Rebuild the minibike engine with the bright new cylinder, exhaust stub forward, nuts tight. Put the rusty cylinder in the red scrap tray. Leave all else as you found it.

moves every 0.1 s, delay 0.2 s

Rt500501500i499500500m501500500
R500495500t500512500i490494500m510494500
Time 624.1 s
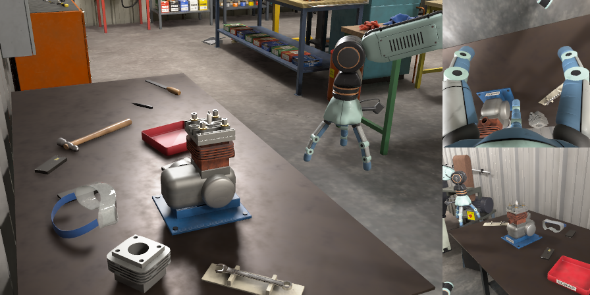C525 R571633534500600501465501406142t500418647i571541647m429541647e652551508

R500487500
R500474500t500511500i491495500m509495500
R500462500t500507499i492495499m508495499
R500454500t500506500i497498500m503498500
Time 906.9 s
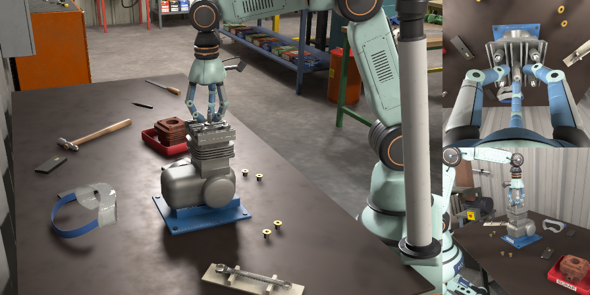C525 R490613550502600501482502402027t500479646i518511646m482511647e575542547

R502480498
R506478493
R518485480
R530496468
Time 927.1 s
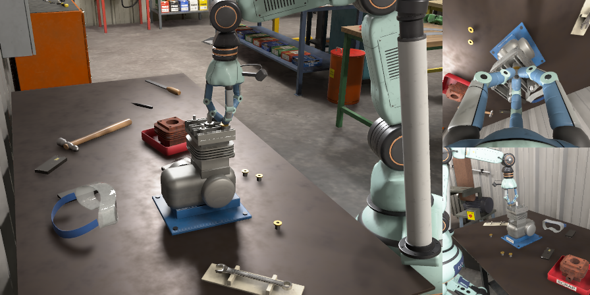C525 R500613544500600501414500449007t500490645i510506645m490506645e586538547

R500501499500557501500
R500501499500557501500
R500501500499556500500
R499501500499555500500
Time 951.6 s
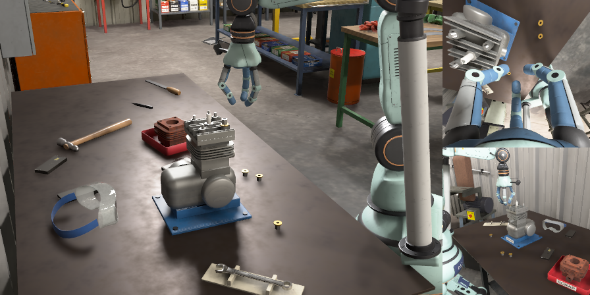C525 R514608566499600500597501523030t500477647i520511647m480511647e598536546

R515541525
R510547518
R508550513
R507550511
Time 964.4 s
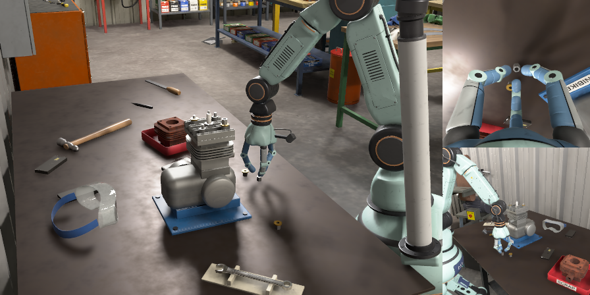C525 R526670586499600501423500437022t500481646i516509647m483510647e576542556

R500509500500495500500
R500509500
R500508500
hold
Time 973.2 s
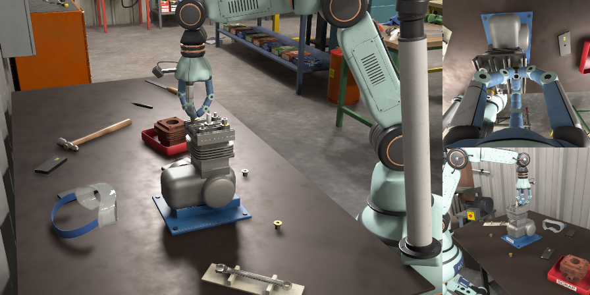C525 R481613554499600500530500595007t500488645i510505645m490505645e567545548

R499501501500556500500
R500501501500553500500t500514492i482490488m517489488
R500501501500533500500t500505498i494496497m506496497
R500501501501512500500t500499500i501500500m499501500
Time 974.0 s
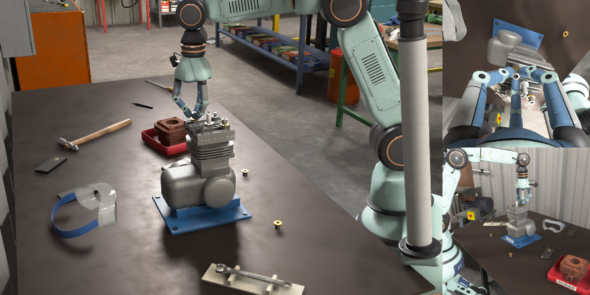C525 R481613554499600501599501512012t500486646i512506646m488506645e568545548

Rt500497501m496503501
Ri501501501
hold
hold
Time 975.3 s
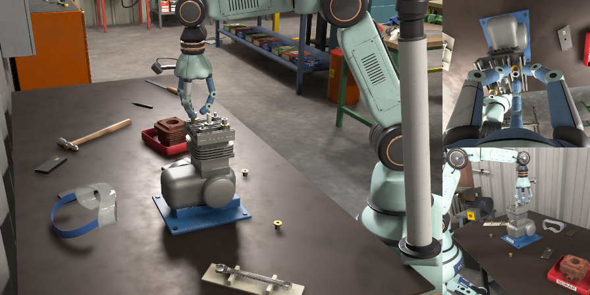C525 R480611554499600501508499600025t500480647i517510647m482511647e567545548

R500500500500442500500
R500500500500441500500
R500499500500441500500
R500499500500441500500
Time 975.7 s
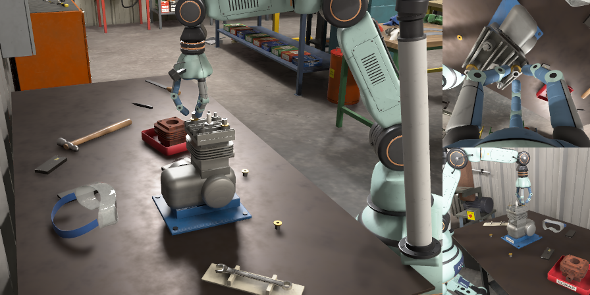C525 R480611554499600501436499577025t500480647i517510647m482510647e567545548

R500500500500441500500
R500500500500440500500
R500500500501441500500
R500500500501442500500
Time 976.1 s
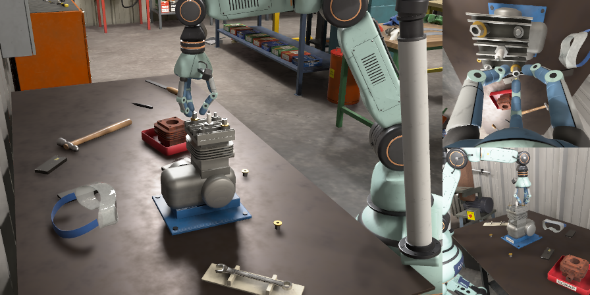C525 R480611554499600500400499499025t500480647i517510647m482510647e568545548

R500500500500441499500
R500500500500441499500
R500500500500442500500
R500501500500440501500
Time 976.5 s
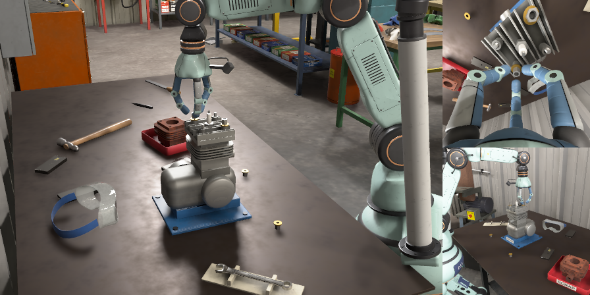C525 R480611554500600501438500421025t500480647i517510647m482510647e567545548

R500502500500441500500
R500504500501442500500i502500500
R500505500500445500500t500505500i497497501m505497500
R500503500500466500500
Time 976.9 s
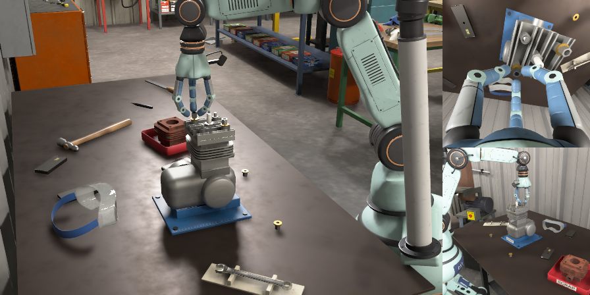C525 R480612554500600501532501405024t500480647i516510646m482510647e567545548

R500501500500487500500t500505500i496497500m505497500
Rt500501500i498499499m502499499
Rt500506497i491495495m509495495
Rt500503500i497499500m503499500
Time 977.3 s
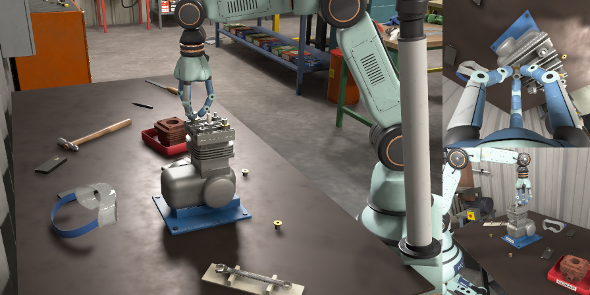C525 R480613554500600501568501426016t500484647i514508647m486508647e567545548

Rt500508497i490495495m510494495
Rt500513493i482490488m519490488
Rt500518489i476486482m525486482
Rt500515491i479488485m522488485
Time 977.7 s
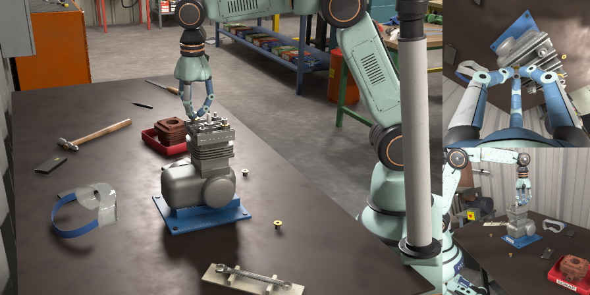C525 R480613554500600501568501426010t500487646i511506646m489506647e567545548

hold
hold
Rt500515491i479488485m522488484
R500499500500504500500
R500499500500525500500
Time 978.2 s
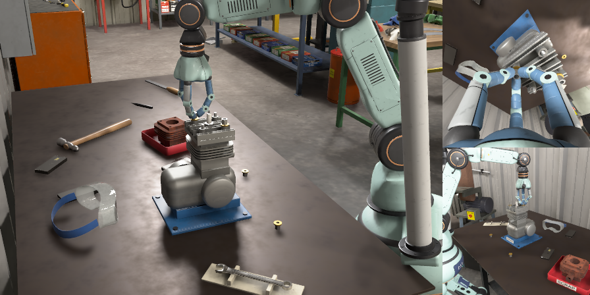C525 R480613554500600501568501426007t500489645i510506645m490506646e567545548

R500500500500547500500
R500499501500557500500i477488484m521487484
R500499501500558500500
R500499500500560500500t500516491m522486484
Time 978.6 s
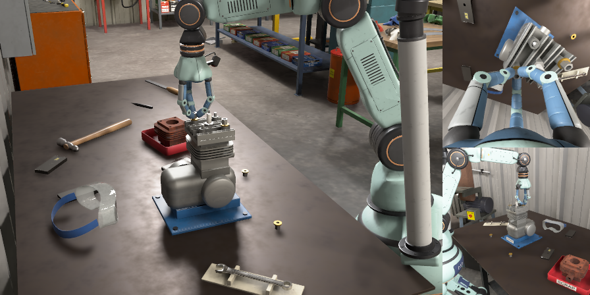C525 R480613554500600501527501404007t500489645i511505645m491506645e567545548

R500499500500559500500
R500499500500559500500i476489483
R500499500500559500500
R500499500500559500500
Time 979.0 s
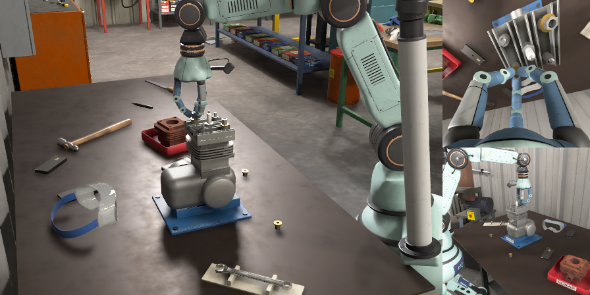C525 R480613554500600501442500419007t500489645i511505645m491506645e567545548

R500499500500559500500i476490484m520486484
R500499500500559500500
R500499500500558500500
R500500500500560500500t500515491i477490485m520487485
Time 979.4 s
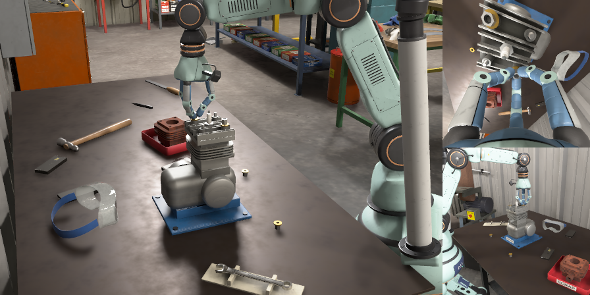C525 R480613554500600501400500492007t500489645i511505645m491506645e567545548

R500499500500560500500
R499499501500559501500
R499499501500559501500
R500499500500558500500
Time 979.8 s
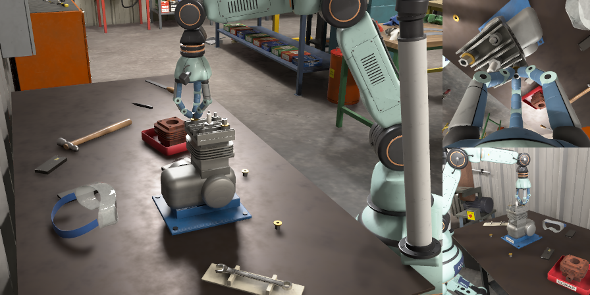C525 R480613554500600501432499573007t500488645i511505645m490506645e567545548

R500500500500559500500t500517490m521487484
R500499500500559500500
R500499500500558500500i476491484m522487484
R500499501500559500500
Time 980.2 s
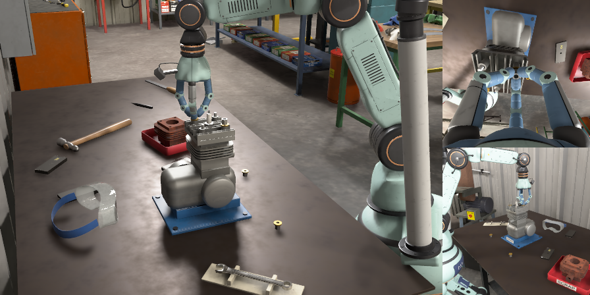C525 R480613554499600501514499599007t500488645i510505645m490505645e567545548

R500499501500558500500
R500499501500559500500
R500499501500555500500t500513493i482492489m517490488
R500499500500534500500t500504498i494497497m506496497
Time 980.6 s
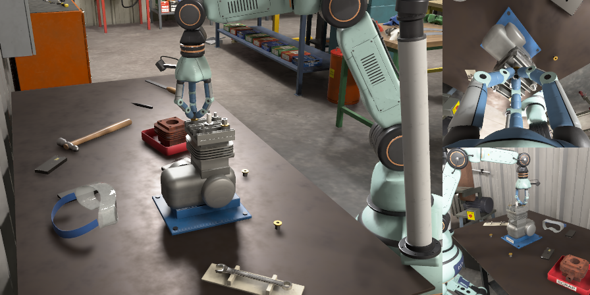C525 R480613554500600500591500542007t500488645i510505645m490505646e567545548

Rt500499500i501500500m499500500
R500499501500502500500t500497500i503501500m498501500
Rt500495500i504503500m496502500
R500500500t500493500i506504500m494504500
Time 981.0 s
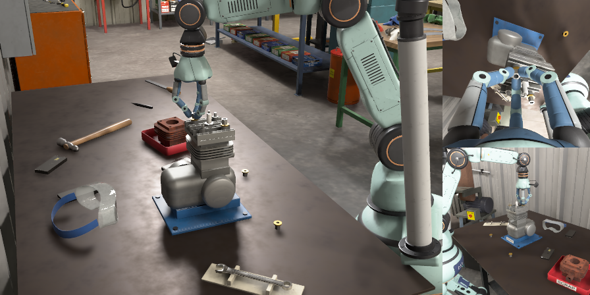C525 R480613554500600500599500513010t500487646i512506646m488506646e567545548

hold
Rt500497501i503502501
Rm499501500
hold
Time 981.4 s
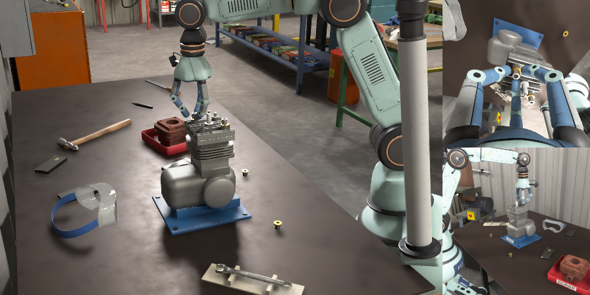C525 R480613554500600500599500513023t500480646i517509646m483510646e567545548

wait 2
R500498500501475500500
R500496500501451500500
R500496500500442500500
R501497501500441500500m500504501
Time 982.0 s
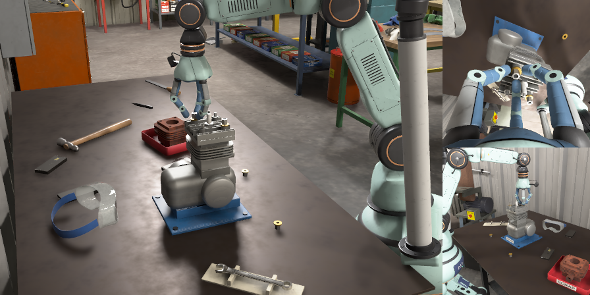C525 R480612554499600501593500538024t500480647i517510647m482508646e567545548

R501499500500440500500m498505502
R500500500500442500500m499501501
R499500500500442500500
R500500500500442500500
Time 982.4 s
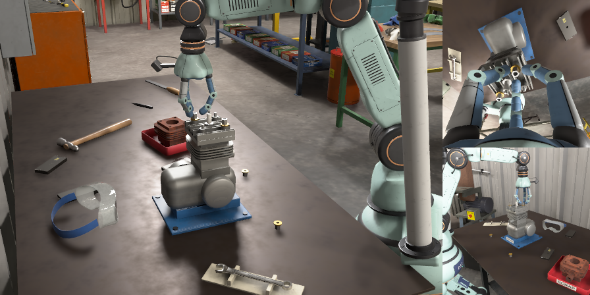C525 R480611554499600501530499596025t500480647i517510647m482511647e567545548

R500500500500441500500
R500500500500442499500
R500500500500441499500
R500500500500440500500
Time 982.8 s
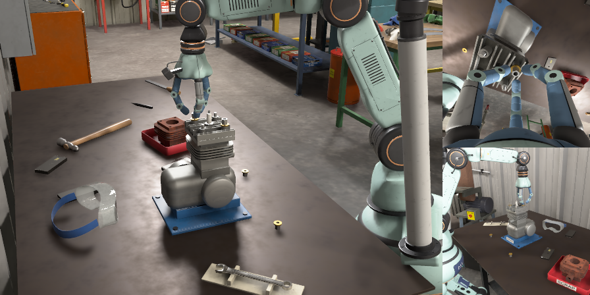C525 R480611554499600501455499589025t500480647i517510647m482510647e568545548

R500500500500441500500
R500500500500442500500
R500500500500441500500
R500500500500441500500
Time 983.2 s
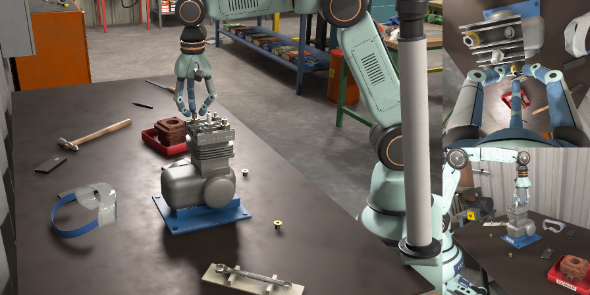C525 R480611554499600501402499521025t500480647i517510647m482510647e567545548

R500500500500442500500
R500500500500441500500
R500500500501440500500
R500500500501441500500
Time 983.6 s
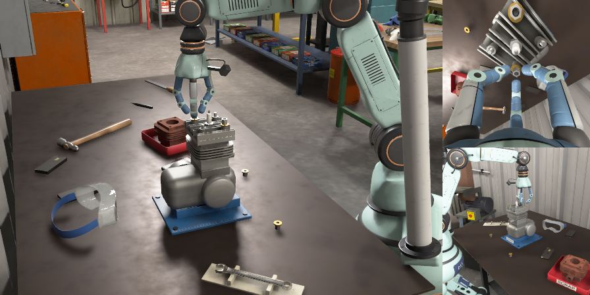C525 R480611554499600500429500429025t500480647i517510647m482510647e567545548

R500501500500442500500
R500502500500441500500
R500504500500442500500i502500500
R501505500500444500500t500505500i497497501m505497500
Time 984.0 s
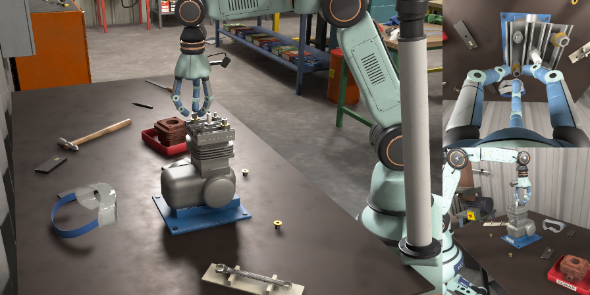C525 R480611554499600501499501400024t500480647i516510646m482510647e567545548

R500503500500466500500
R500501500500487500500t500505500i496497500m505497500
Rt500501500i498499499m502499499
Rt500506497i491495495m509495495
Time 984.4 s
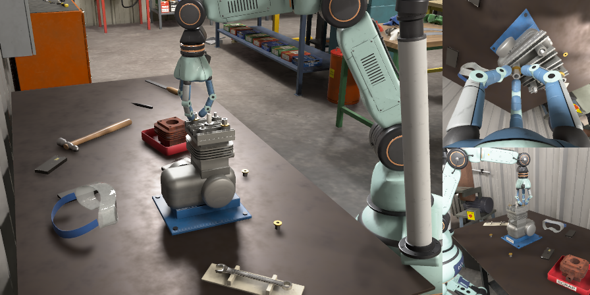C525 R480613554500600500566501425018t500483647i515508647m485509647e567545548

Rt500503500i497499500m503498500
Rt500507497i490495495m510494495
Rt500513493i482490488m518490488
Rt500518489i476486482m525486482
Rt500516491i479488485m522488485
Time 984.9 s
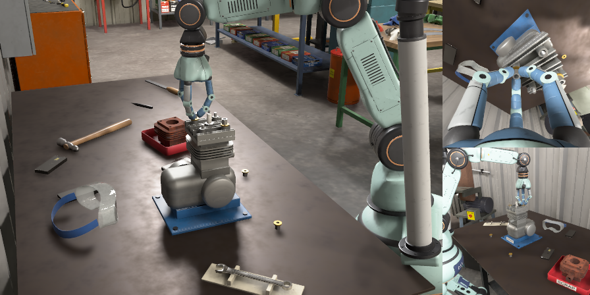C525 R480613554500600500568501426010t500487646i511506647m489506647e567545548

Rt500516491i478487484m522488484
Rt500516490i477487483m523487483
hold
hold
hold
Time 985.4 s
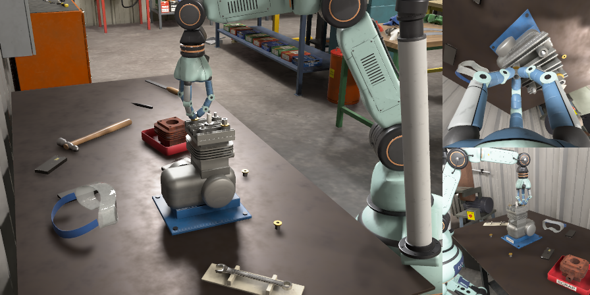C525 R480613554500600500568500426007t500489645i510506645m490506646e567545548

Rt500517490i476486482m524487482
R500498501
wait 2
R500499500501525500500
R500499500501549500500
R500498501500558500500
R500498501500560500500
R500499500500558500500
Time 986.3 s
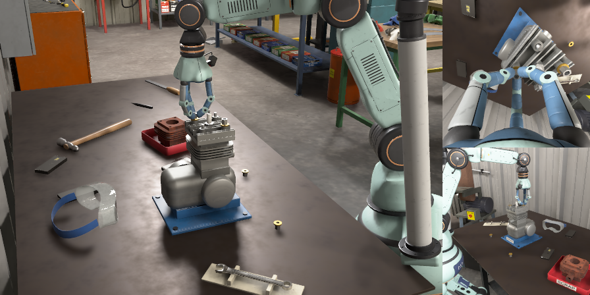C525 R480613554500600501527501404007t500489645i511505645m491507645e567545548

R500499500500559501500i474488481m522484482
R500498501500558501500
R500498500500559500500i474489482
R500499500500558500500
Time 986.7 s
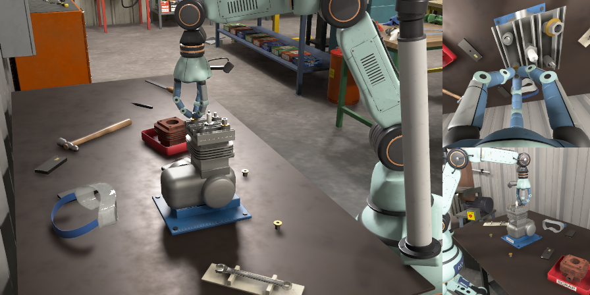C525 R480613554499600501442500419007t500489645i511504645m491507645e567545548

R500499501500559500500
R500498501499559500500
R500498500499559500500
R500499500500560500500i474490482m522485483
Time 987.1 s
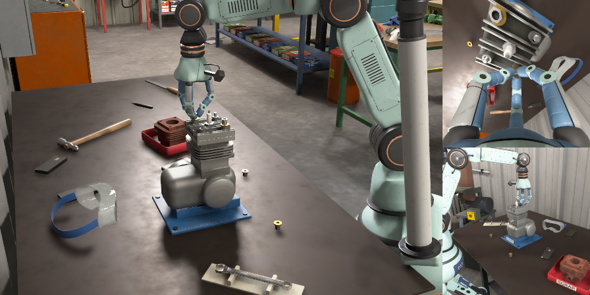C525 R480613554500600501402500482007t500489645i511504645m491506645e567545548

R500499501501560500500
R499498501500559500500
R499498501500559501500
R500499501500558501500
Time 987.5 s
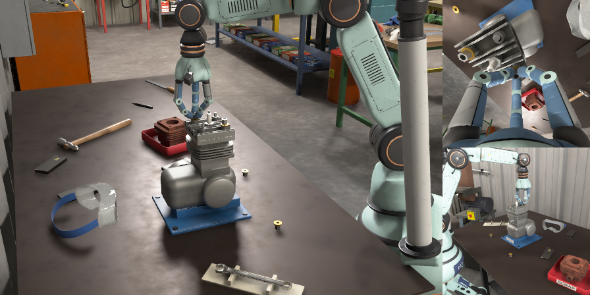C525 R480613554500600501424499565007t500489645i511505645m491506645e567545548

R500499501500559500500
R500498501500560500500
R500498501500559500500
R500499501500558500500
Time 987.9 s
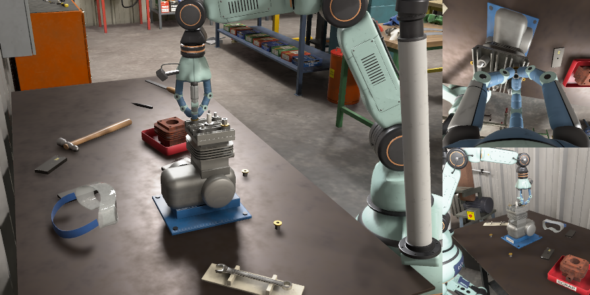C525 R480613554499600501502499600007t500488645i510505645m490506645e567545548

R500499501500559500500
R500498501500559500500
R500498501500555500500t500513493i481492488m517488488
R500499501500535500500t500504498i493497497m506496497
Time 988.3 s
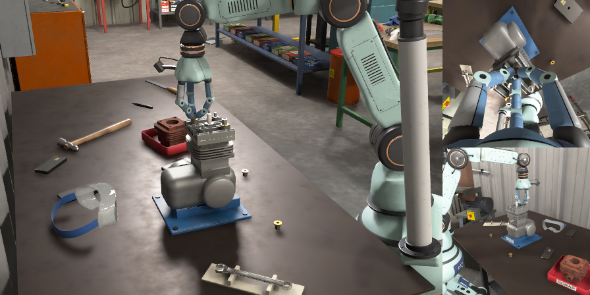C525 R480613554500600501585500552007t500488645i510505645m490506645e567545548

Rt500499500i501501500m499500500
Rt500497500i502502500m497501500
Rt500495500i504503500m496502500
Rt500493500i506504500m494502499
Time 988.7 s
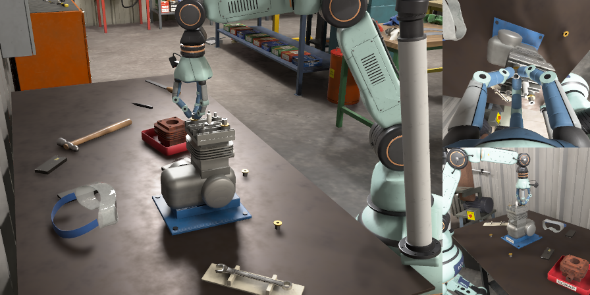C525 R480613554499600500599501513009t500487646i511505646m489507646e567545548

Rm494502500
Rt500497501i503503501m496502501
hold
hold
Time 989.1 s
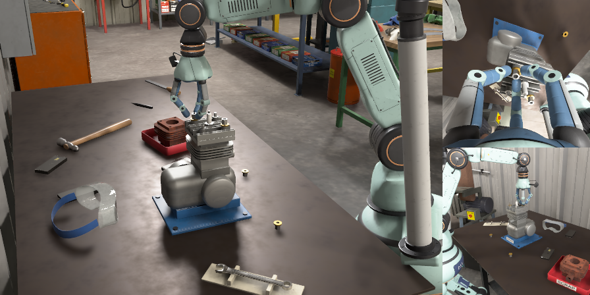C525 R480613555499600500599501513022t500481646i516508646m484509646e567545548

hold
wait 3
R500498499500478500500
R500496499500456500500
R500496500500447500500
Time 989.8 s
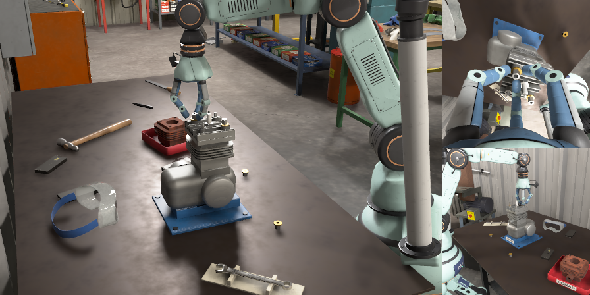C525 R480613554499600500599500517025t500480647i517510647m482511647e567545548

R501497501500446500500m501503500
R501499501500446500500
R500499500500446501500m499502500
R500500500500446500500
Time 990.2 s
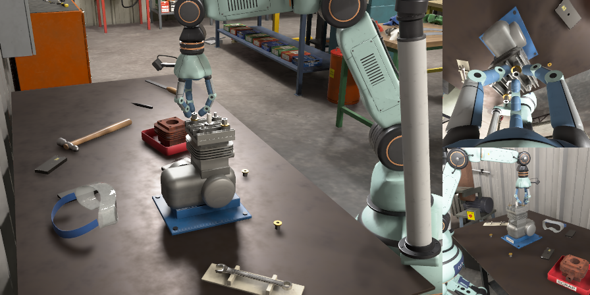C525 R480611554500600500558500582024t500480647i517510647m483509647e567545548

R500500500500446500500
R500500500500446500500
R500500500500446500500
R500500500500446500500
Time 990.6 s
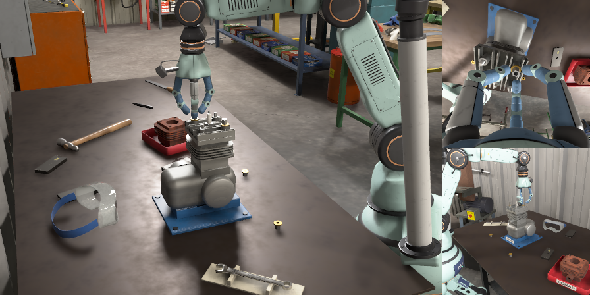C525 R480611554499600501481499598025t500480647i517510647m482511646e567545548

R500500500500447500500
R500501500500447500500
R500502500500446500500
R500504500500446500500
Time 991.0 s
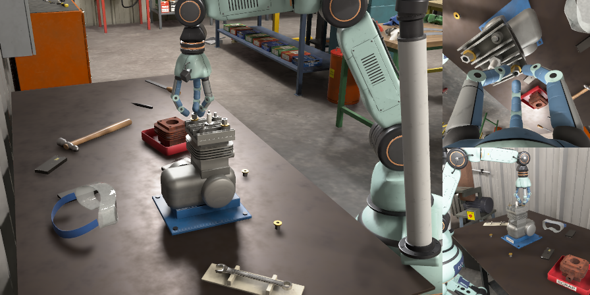C525 R480611554499600501411499545025t500480647i517510647m482511646e567545548

R500505500500450500500t500505500i495497500m504497500
R500503500500469500500
Rt500505500
Rt500505500i496497500m504498500
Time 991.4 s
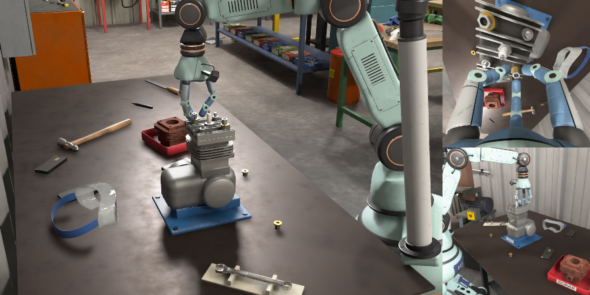C525 R480613554499600500402499483021t500482647i516509647m483510647e567545548

Rt500501500i499499500m501500500
Rt500506497i492495496m508496496
Rt500512493i484491490m515492491
Rt500509496i488493493m511494494
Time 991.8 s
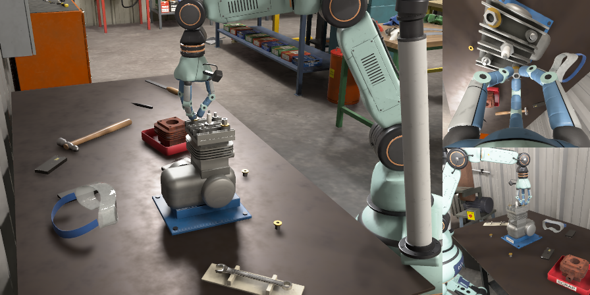C525 R480613554499600500402500479013t500486647i512507647m487508647e567545548

Rt500510495i486492491m511493493
Rt500512494i484491490m514492492
Rt500513493i482490489m515491491
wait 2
Ri483490489
hold
R500499501
Rt500512494i484491490m514492492
hold
Rt500514493i482489488m515491490
Rt500515491i480488486m517490488
R500499501500503500500t500516491i479488485m518489487
R500499501500522500500
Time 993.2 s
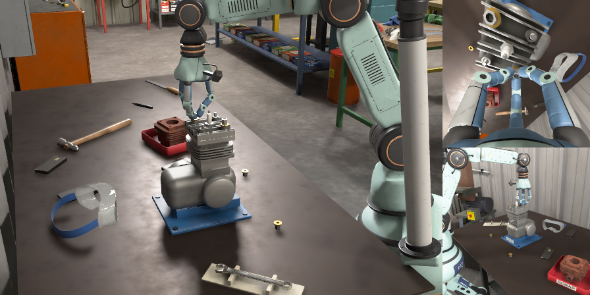C525 R480613554499600500402500479007t500488646i510506646m490506645e567545548

R500499501500542500500m517489488
R500499500500552500500
R500499500500555500500t500511494i483494490m509491493
R500499500500553500500i483496491m508490494
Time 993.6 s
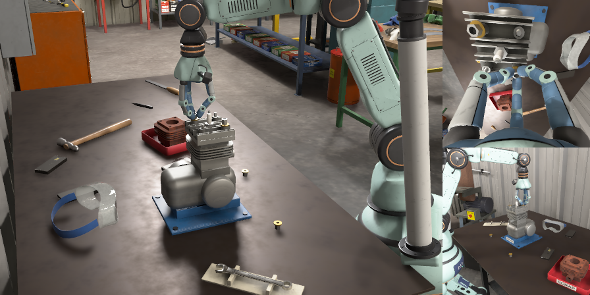C525 R480613555499600500402499521007t500488646i512503646m492507645e567545548

R499499500500553500500t500512493i479495488m509488492
R499499500500554500500t500516491i475495486m511485490
R499499500500554500500t501518490i473496484m514481487
R501499501500553500500t501518490i474498485m514479486
